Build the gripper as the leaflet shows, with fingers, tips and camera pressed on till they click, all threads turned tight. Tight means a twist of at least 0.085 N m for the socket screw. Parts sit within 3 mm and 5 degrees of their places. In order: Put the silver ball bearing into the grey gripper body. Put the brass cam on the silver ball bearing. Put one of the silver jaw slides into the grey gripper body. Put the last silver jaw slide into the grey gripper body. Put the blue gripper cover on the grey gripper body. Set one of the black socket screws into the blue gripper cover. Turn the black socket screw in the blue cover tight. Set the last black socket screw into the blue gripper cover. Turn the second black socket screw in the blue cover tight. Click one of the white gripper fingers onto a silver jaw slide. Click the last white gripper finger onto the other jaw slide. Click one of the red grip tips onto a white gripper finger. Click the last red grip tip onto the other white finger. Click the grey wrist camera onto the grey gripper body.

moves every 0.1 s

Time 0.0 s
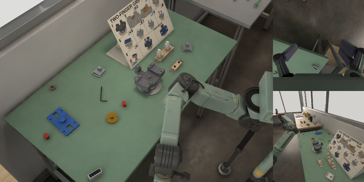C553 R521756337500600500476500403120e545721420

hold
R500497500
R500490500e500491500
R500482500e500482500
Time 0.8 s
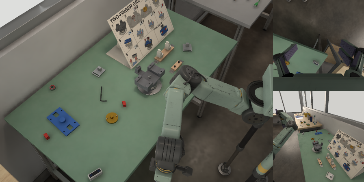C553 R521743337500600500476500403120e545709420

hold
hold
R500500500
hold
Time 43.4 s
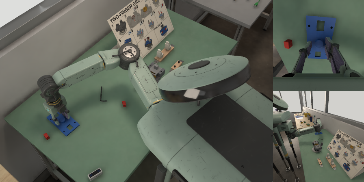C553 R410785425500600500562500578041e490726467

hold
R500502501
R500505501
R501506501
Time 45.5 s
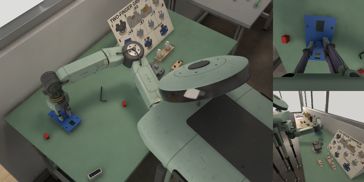C553 R415780428499600500557500582026e494724469

R536479519500487500500
R542481522500484499500
R545482523500482499500
R545483523500480499500e546507512
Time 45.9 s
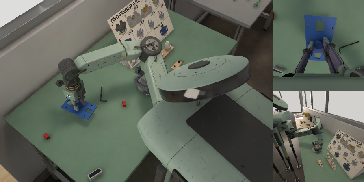C553 R433772438499600500534500594026e513722474

R545484523500478499500e545509509
R545485524500477499500
R544484524500477499500e548500501
R545483523500476499500e549494496
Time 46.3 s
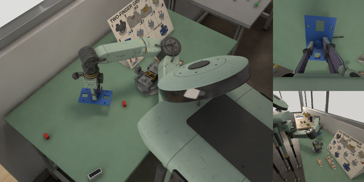C553 R453765448499600500500500600026e534725477

R545483523500475499500e551492492
R545484523500476499500e550491488
R545484524500476499500e551488483
R545484524500476499500e550489480
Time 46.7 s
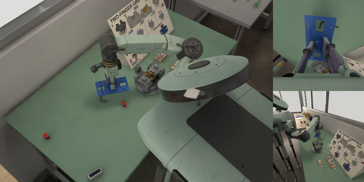C553 R472758458499600500465500593026e557721472

R546485524500476499500e547494479
R546487524500477499500e545494476
R546492524500478499500e544496474
R546496524500480499500e540500474
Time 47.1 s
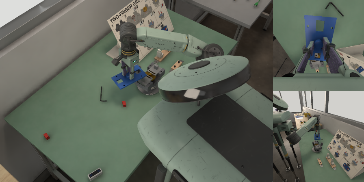C553 R493754468500600500435500576026e577719461

R547499525500482500500e538499471
R545500524500484500500e534497470
R539502520501487499500e526498474
R532506517501490499500e519504482
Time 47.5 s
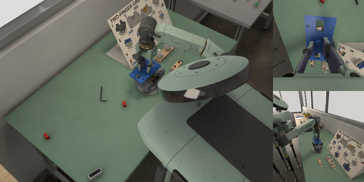C553 R511754478499600500420500560026e592719449

R521509511500494499500e514501486
R512510506500497500500e508493487
R505506502e504493491
hold
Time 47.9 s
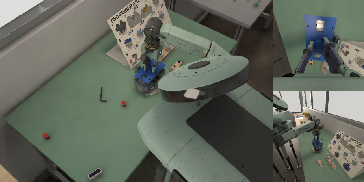C553 R516758480500600500417500556026e596718444

hold
hold
R499501500500499500500
R500503501
R500504501
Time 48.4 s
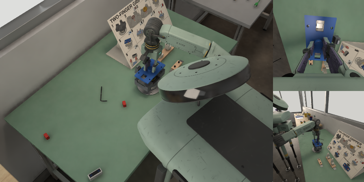C553 R516758481500600500417500556026e596719444

R500505500
R500505499
R500505500
R500504500
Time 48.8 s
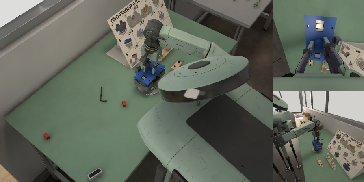C553 R516761480499600500417500556026e596720444

R500504500
R500504500
R500505500
R500505500
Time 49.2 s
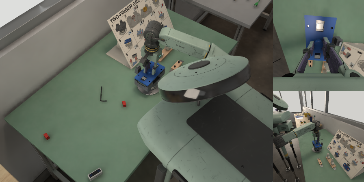C553 R516763480500600500417500556026e597721444

R500505500
R500505500
R500504500
R500503500
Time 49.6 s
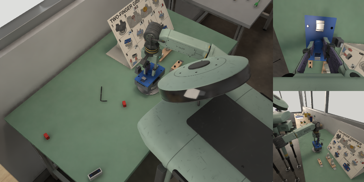C553 R516764480499600500417500556026e597722444

hold
R500500500500500500500
hold
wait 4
R500500500500500500511
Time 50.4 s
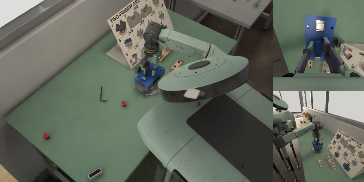C553 R516765480500600499417500556026e597722445

hold
R500500500501500500500
hold
hold
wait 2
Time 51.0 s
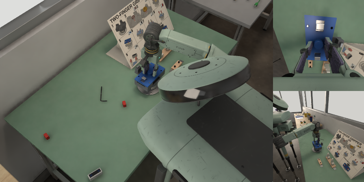C553 R516765480500600500417500556037e597722444

R500493500
R500484500500501500500
R506481506500503499500
R516481514500506499500
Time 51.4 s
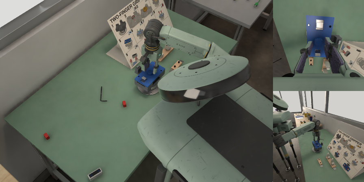C553 R517759481500600500418500557037e596719444

R527487524500510500500
R535495531500512500483
R540504535500514500500
R539512534501515500500
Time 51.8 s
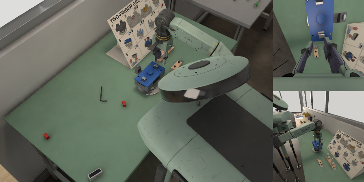C553 R531756494500600500429500571030e599720440

R538521533501517500500
R535528531500517500500e507510496
R533532530500515499500
R533533529501514499500
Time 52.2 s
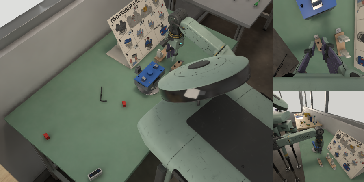C553 R545765506500600499446500584020e602725439

R529532525501512500500
R522529520501509500500
R514524514501506499500
R508519508501503499500
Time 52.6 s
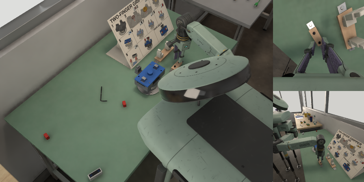C553 R557780517500600500461500592020e603731440

R503511503
R501505501
hold
R500500500
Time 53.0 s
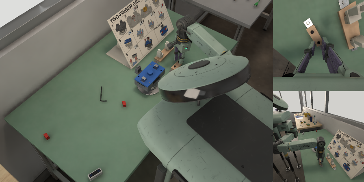C553 R558783517500600500462500592020e604733440

hold
R500502500
R500504500
R500505500500501500500
R500505499
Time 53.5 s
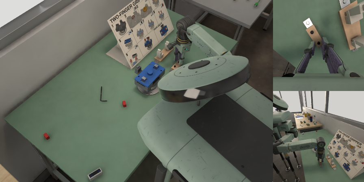C553 R558784517500600500463500593020e604733440

R500504499
hold
hold
R500500500500500500480
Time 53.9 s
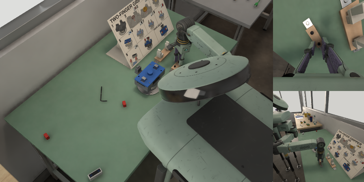C553 R558785517500600500463500593020e604734440

hold
hold
hold
hold
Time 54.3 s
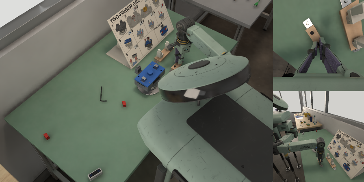C553 R558785517500600500463500593005e604734440

hold
hold
hold
hold
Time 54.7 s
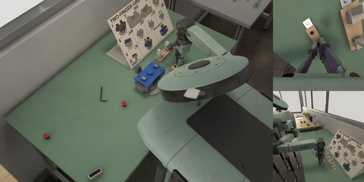C553 R558785517500600500463500593004e604734440

hold
R500491500
R499482500
R493474495500499500500
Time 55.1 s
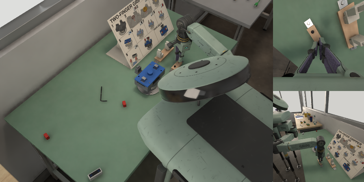C553 R558781517500600501463500593004e604732440

R486470490500498500500
R478468484500496500500
R471467479499495500500
R468468476499494500500
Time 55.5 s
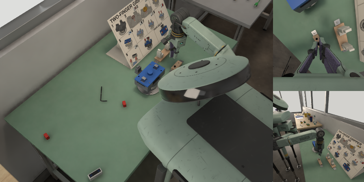C553 R547766509501600501457500590004e602725439

R468471475499494501500
R467472475499494501500
R465473475500493500500
R463482473500493500500
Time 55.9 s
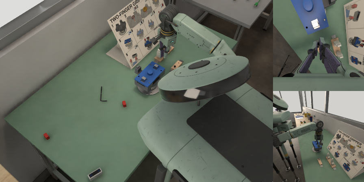C553 R532754498501600501448499585004e598717440

R461491471499493501500
R460497470499493501500
R459499470499494500500
R460502470499495500500
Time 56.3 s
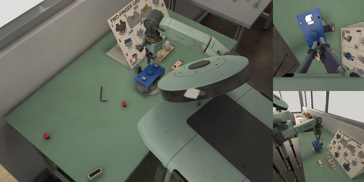C553 R515752485501600501440500580004e593714444

R462505471499495501500e485506520
R468511476500496501500e487512520
R476516483500497501500
R486516491
